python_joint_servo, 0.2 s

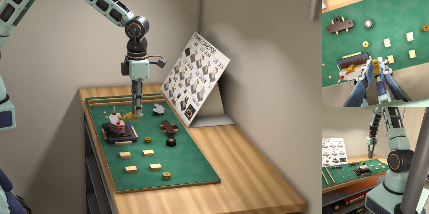R joints 19 30 -17 95 10 56 -27, 466 -276 153, 1 -1 -100, -22 -97 0, 17. Torso joints 377. Base. Camera -244 -1776 851, 44 81 -38, 89 -46 3
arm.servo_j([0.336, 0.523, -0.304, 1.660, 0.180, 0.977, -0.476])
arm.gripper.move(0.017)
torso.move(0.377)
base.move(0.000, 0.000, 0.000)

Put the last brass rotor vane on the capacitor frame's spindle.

arm.servo_j([0.247, 0.460, -0.297, 1.746, 0.161, 0.957, -0.382])
arm.gripper.move(0.014)
